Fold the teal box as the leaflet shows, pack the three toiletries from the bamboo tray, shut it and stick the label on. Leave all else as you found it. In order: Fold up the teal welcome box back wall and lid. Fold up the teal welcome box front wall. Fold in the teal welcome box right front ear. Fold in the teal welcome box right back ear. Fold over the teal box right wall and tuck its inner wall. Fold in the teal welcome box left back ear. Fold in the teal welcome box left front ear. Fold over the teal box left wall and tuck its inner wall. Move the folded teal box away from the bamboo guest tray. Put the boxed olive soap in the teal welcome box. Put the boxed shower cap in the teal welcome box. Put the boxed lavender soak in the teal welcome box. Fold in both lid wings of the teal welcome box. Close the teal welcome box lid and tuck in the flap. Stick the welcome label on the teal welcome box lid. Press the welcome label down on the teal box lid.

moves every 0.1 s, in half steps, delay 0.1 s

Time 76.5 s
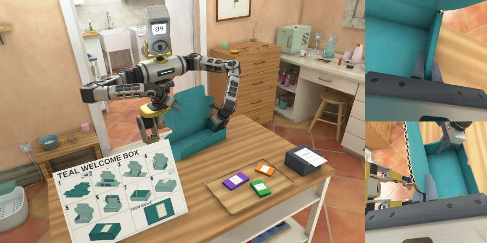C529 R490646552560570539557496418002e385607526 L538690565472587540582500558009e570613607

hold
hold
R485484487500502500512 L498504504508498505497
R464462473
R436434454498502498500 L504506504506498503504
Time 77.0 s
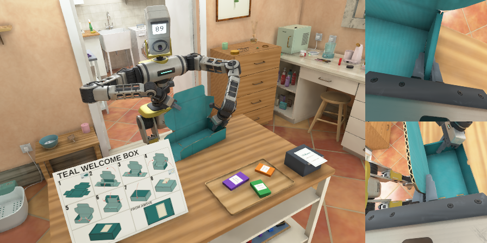C529 R489646551560570539558496418004e384606527 L537690565471587540581500558009e569613607

R417436444496498498500 L504508504
R403492441493494493500
R399558443491490487500
R404602451489488485500
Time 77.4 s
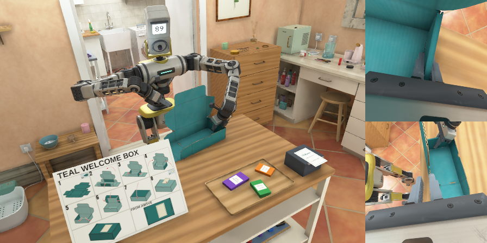C529 R472636540561570537558492419014e369608536 L537690565470586541581501558009e569614607

R419618463487488485500 L504510504
R451626488489492487500
R483632511493494487500
R508628523497496490500
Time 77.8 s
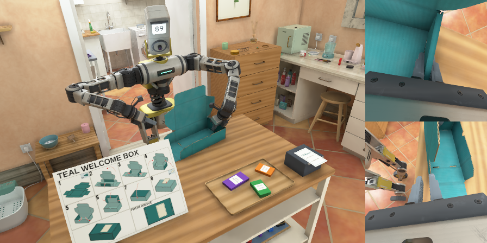C529 R455660533566565536562479425014e356614548 L537690565471587540581500558009e569614607

R521616530497498492500e523516472 L504510504
R541584536497500494500e533514463
R559550533500500498500e544516456 L504512504
R564524506509500509500
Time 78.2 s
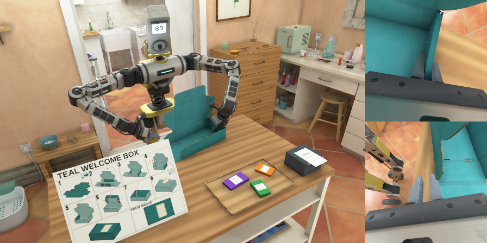C529 R459683540570561536562473426014e361617543 L537690565471587540581500558009e569613607

R559510473520500520500
R550504454533500537500
R546502456540500550500 L504512504
R551500464537498560500
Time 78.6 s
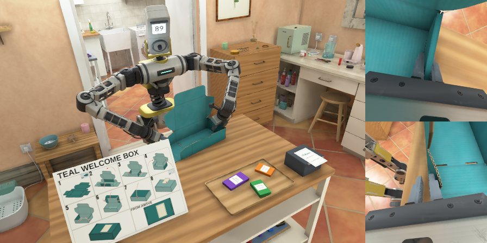C529 R472687536558565549565499424014e382619528 L537690565471587539581500559009e570613607

R560500477530496563500 L503512506
R567500496519492560500e656478464
R569500514507488553500
R561500532496484544500 L503514506508502505500
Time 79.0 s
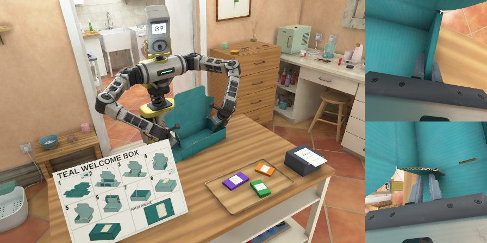C529 R485687533525573564559541431014e414616519 L537690565471587540581500559009e569613607

R550502547489482537500
R533502553487484529500
R517502552490488519500
R507502533495494510500
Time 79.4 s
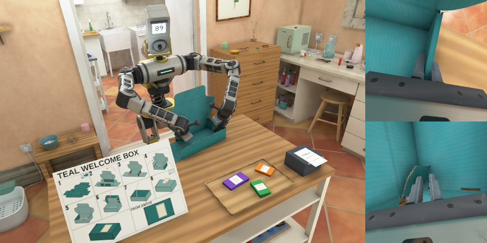C529 R494687541500579561555551434014e430613521 L537690565471587540581500558009e569613607

R503502512498498504500
hold
hold
hold
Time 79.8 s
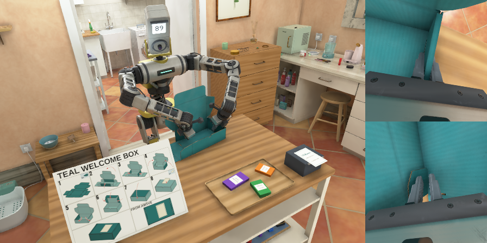C529 R494687546494581558555551434014e433612521 L537690565471587540581500558009e569613607

hold
hold
R502502500
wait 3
R501500492500500498500
R492482453493504485500
R486462410486506473500
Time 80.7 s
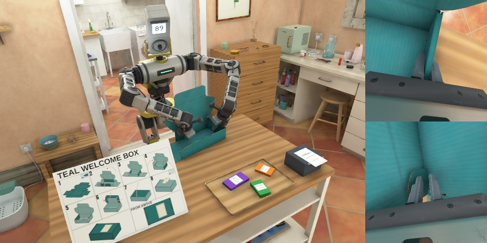C529 R494686545496581558556550434014e430611521 L537690565471587540581500558009e569613607

R485448376477504470500e434462492
R493450361470500473500e456464498
R511462358470500477500e484484501
R530484366474500480500e518504502
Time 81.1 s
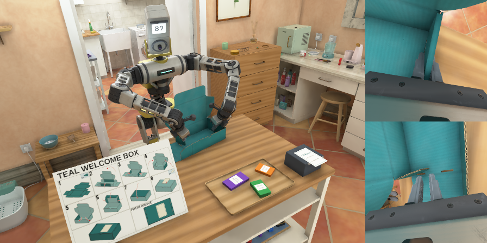C529 R491676518515589542562525426014e420605520 L537690565471587540581500558009e569614607

R540516389479500486500e544522504
R541542421485500491500e556540503
R525568466492500495500e536542503
R504576504496500498500
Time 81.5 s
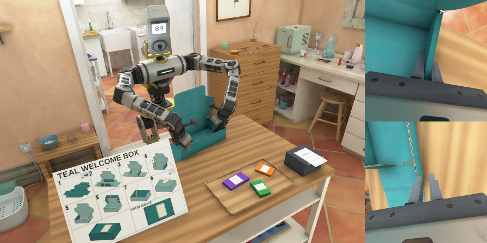C529 R498680497524592530564508424014e428612521 L537690565471587540581500558009e569613607

R479552534494500499500
R463520553490500501500
R468500567486500503500
R481498577486498503500e464452501
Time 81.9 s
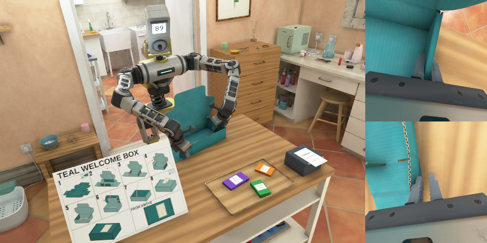C529 R493688506524594524564503423014e418609519 L537690565472587540582500558009e569613607

R505498577486498503500e496456504
R528500571486500503500e528466505
R551502557484500503500e553468509
R565500540480500502500
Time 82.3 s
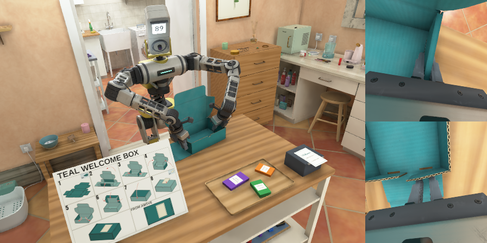C529 R495688519523596514564496423014e419602520 L537690565472587540582500558009e569613607

R568502520480500502500
R564502500482502500500
R539504493488502499500
R508498497498500498500
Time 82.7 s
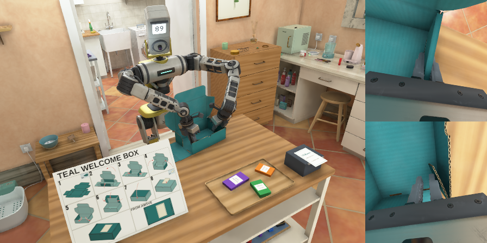C529 R508688524522598500564486424014e434598523 L537690565471587540581500558009e569614607

R462476501512494497500
R425452503522484496500
R412440492517464489500
R417440480506444480500
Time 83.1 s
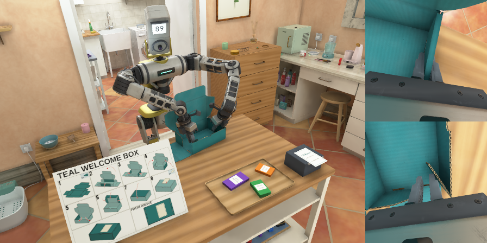C529 R499681525524597510569490429014e417597521 L537690565471587540581500558009e569614607

R422444475500434476500e379516505
R428450473498436476500e396514513
R455468482499458484500
hold
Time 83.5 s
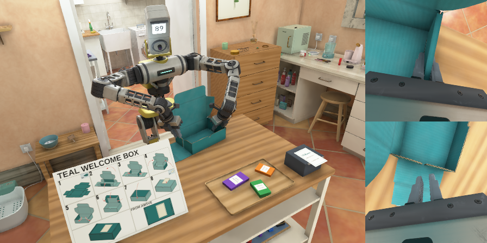C529 R485670520533592521589477461014e399599522 L537690565471587540581500558009e569614607

hold
hold
hold
R457508466491476489522 L501514506503500510500
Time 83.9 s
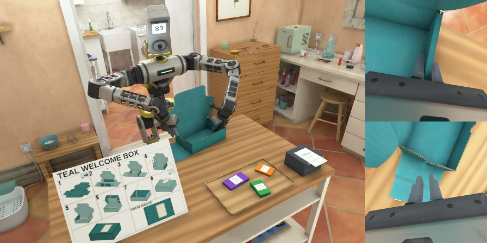C529 R483669520534591523591475467014e396600523 L537690565471587540581500558009e569613607

R413516436480454476500 L503512508499500516500
R393522422477444470500 L503512508496500518500
R396522424477442470500 L503512506496500518500
R408530431480442472500e454528524 L503510506496500520500
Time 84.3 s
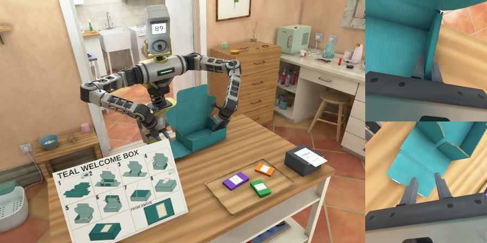C529 R468671509541589523591459495036e382606527 L538690565466587536581508558009e572614610

R423544441484440474500e485524507 L503510506496500520500
R459570462492440479500 L501510506496500518500
R499584488499446486500 L501510506497500516500
R531564515501466494500 L501508506501500512500
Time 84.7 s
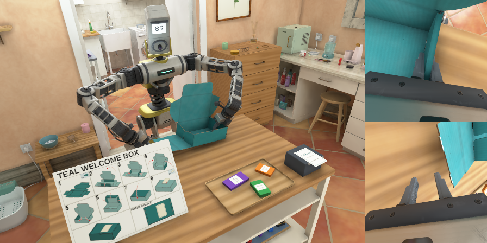C529 R452683497545582535572444541036e383616527 L538690566455585528579523556009e575617616

R547528530500486498500
R555508539
R557504539e519494492 L498510504508500499500
R557494539506496501500 L496512502524500480500e474490455
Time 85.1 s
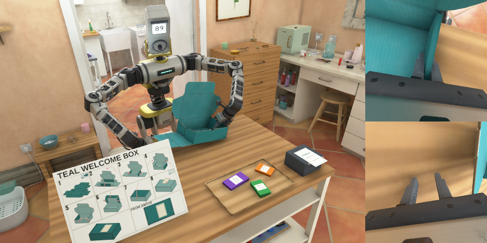C529 R462689504543581540566442548036e388617525 L538690566453584527579526556009e575617616

R555482539514492501500 L492514499535500463500e454480428
R555466541516490503500 L494514501531500473500
R558452543514490503500 L498514504517500491500
R562450548512490505500
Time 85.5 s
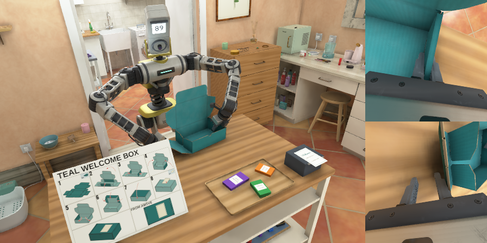C529 R473684513539578549564439546036e396616522 L537690565471587539581501559009e569613607

R562462550511490507500
R558476551509490507500
R554486549509492507500e551490493
R546498548507492511500
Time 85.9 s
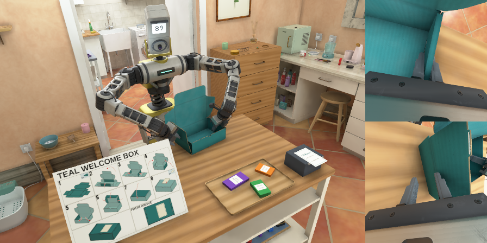C529 R486676523532576557564438546036e407614520 L537690565471587540581500558009e569613607

R538508546504490518500
R528518545495488536500
R517526538485490553500
R502532522479492558500
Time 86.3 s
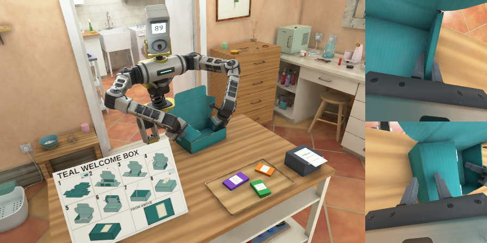C529 R492677532512581558572452551036e422610520 L538690565472587541582499557009e569613606

R495534510477494556500e599478519
R493540507481496551500
R489546505486498543497
R488550503495498530500
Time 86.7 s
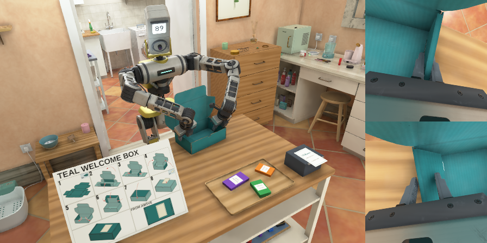C529 R492684535478586546581490558037e440609524 L538690565472587540582500557009e569613606

R490546501500500518500
R492528497501500510500
hold
hold
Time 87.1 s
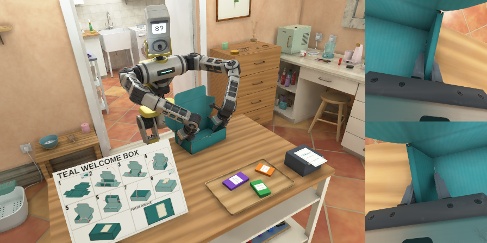C529 R490689535469584545581500558034e444612525 L538690565472587540581500558009e569613606

R496512498504500502503
hold
hold
R494508495504500502493
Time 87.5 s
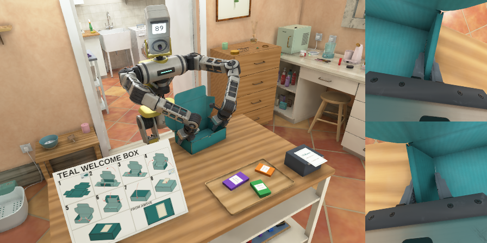C529 R490689535469584544581500558037e444612525 L538690565472587540581500558009e569613606

R493504493
R491500493504502502493
R491498491
R493498493504502504493
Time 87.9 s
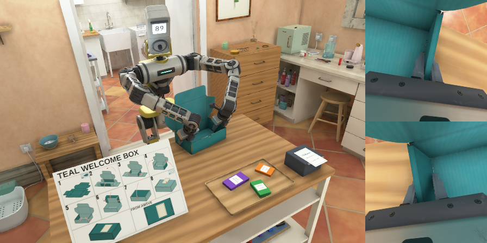C529 R490689535469584545582499558026e443612525 L538690565471587540581500558009e569613607

hold
hold
R496502498502502504493
hold
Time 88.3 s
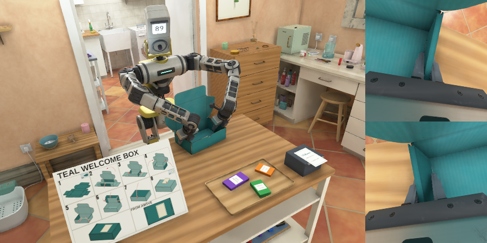C529 R489689534470584545582498558022e442612524 L537690565471587540581500558009e569613606

hold
R498500498
R498498496501500506493
R498498496501500506504
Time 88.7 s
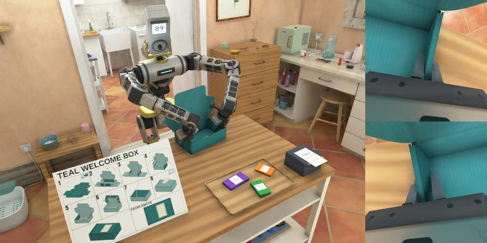C529 R489689534470584545582498557021e442612524 L537690565471587540581500558009e569613607

R500502498502502504504
R500502500502502504504
hold
hold
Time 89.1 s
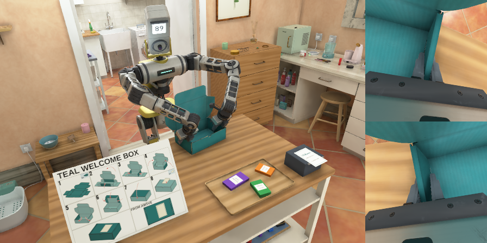C529 R489688534470584545582499558017e442612524 L537690565471587540581500559009e569613607

R500502500502500504504
hold
hold
R502500500502502504504
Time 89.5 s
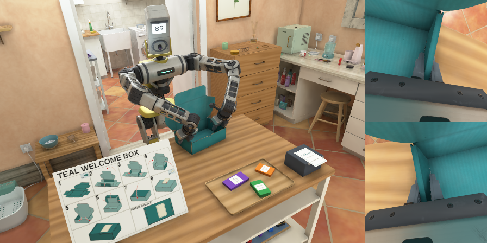C529 R489688534470584545582499558016e442612524 L537690565471587540581500559009e569613607

R502498498
hold
hold
R502500500502502504504
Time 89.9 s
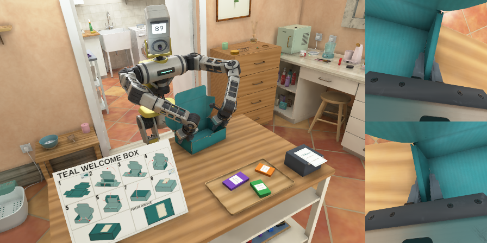C529 R489688534469584545582499558016e443611524 L537690565471587540581500559009e569613607

hold
hold
R502498500504502498490
R502496500509502495500
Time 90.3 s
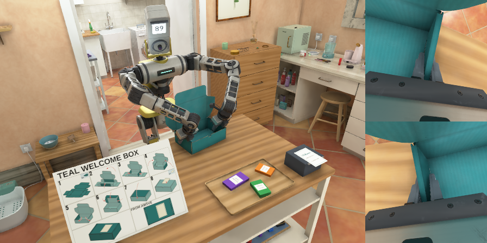C529 R489688533469584545582499558013e443611524 L537690565471587540581500558009e569613607

R506494501509500495495
R508492501511500491495
R508492501511502489495
hold
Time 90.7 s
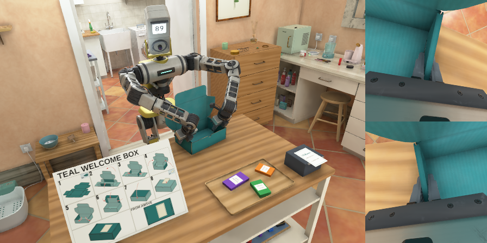C529 R488688533470583546581497558009e441612524 L537690565470586541581500558009e569613606

L499516506
hold
R508494503509502491500
R508498503504502496500e502494502
R508500503500502504500e514496505
hold
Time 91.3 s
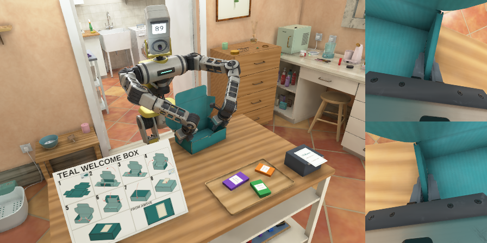C529 R488688533468584545581500558009e443610525 L537690565470586541581500558009e569613606

R508502503502502500500
hold
hold
R506508503
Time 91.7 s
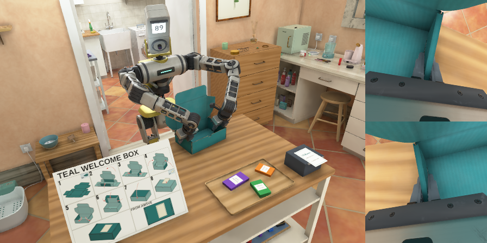C529 R488688533467584544581501558009e443611525 L538690565471587540581500558009e569613607

R506518503
R506524501
R506528501
R504536500
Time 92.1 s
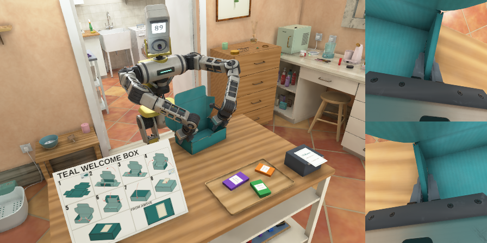C529 R488689533468584544581500558009e443611525 L538690565471587540581500559009e569613606

R504544500
hold
R504544498506502503509
hold
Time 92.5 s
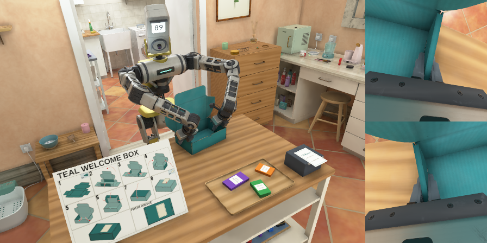C529 R488689533468584544581500558009e443612525 L538690565471587540581500559009e569613606

R502538502
hold
hold
R497530506513502507490 L498514504506502505490
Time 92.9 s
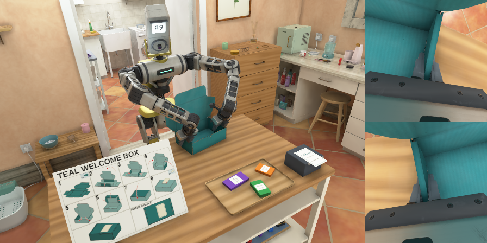C529 R489690532471586541581500558010e443612525 L538690565471587540581500559009e569613606

hold
hold
hold
R499520506 L496504504
R499496506 L496480504
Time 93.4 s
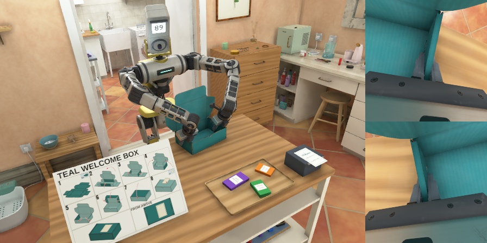C529 R489690532471586541581500558009e443612525 L538690565471587540581500559009e569613606

R499468506 L498456504
R500444504e500474500 L498438500
R498432502e494462499 L496432500
R498434500e494464499 L496436498
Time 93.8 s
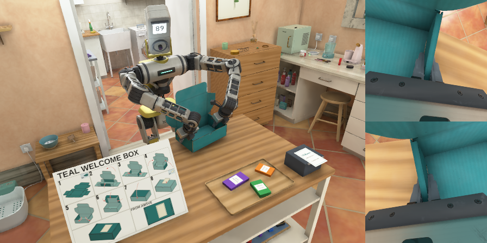C529 R489684533469584544581499559009e442609524 L538683566469585544581499559009e570610607

R500434498e494464501 L498438496
R500434498 L498438498
R500444500 L498446500
R500470500504504502500 L498470500
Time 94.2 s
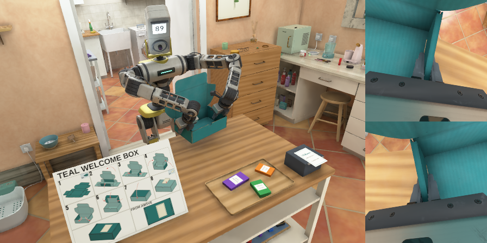C529 R489668532468584544581500559009e440599525 L538668566469585543581500559009e571603610

R500492500
L498500498
hold
B500500499
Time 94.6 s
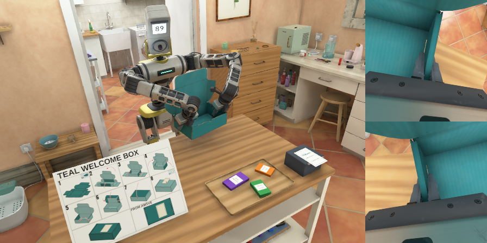C529 R489666532468584544581500559009e440598525 L538666566469584543581500559009e571602610

B500500493
B500500482
B500500471
R498502500 B500500461
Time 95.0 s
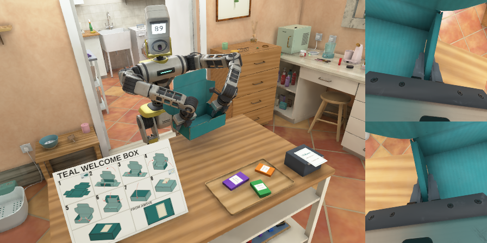C529 R484666531470584546584500555009e435598526 L534666562471584545583500555009e570602605

R498502500 L496500498 B500500453
B500500444
L496500498 B500500437
R498500500 L496500498 B500500430
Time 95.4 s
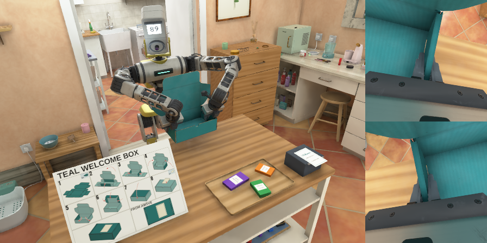C529 R470666528477584549590500543009e423598529 L524666552477584548590500543009e566602592

R498500500 L496500498 B500500426
B500500422
L496500500496502500500 B500500420
R498502500504506500500 B500500419
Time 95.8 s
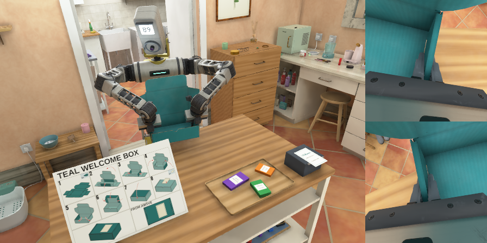C529 R446666528488584553598500522009e400598539 L504666539489584552598500522009e554602569

B500500419
B500500421
R500500500 L498500500 B500500425
B500500430
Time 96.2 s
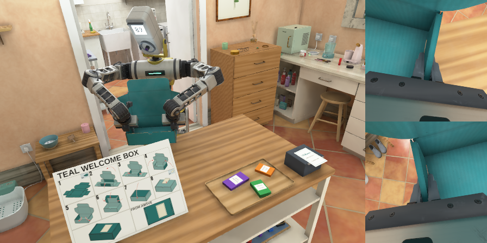C529 R421666533501584555600500498009e379598555 L479666530501584554600500498009e535602547

R502500500 B500500436
B500500443
B500500451
L500500500 B500500460
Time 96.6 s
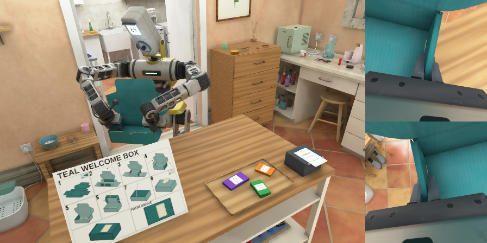C529 R402666542512584553597500477009e363598574 L458666528512584552597500478009e514602532

B500500470
B500500481
R502500498502504498500 B500500491
L500500500 B498500496
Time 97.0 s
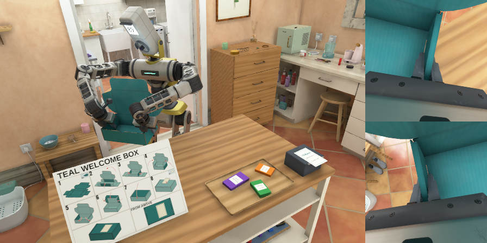C529 R396666546516584552596500471009e360598580 L452666528516584551596500472009e508602528

B495500495
B492500491
B488500486
L498500502 B484500481
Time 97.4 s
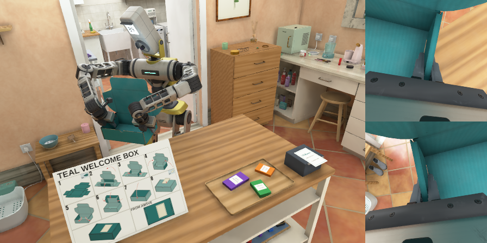C529 R395666550517584552595500469009e360598586 L450666531517584551595500469009e506602530

B480500476
B476501472
B473501468
B470501464
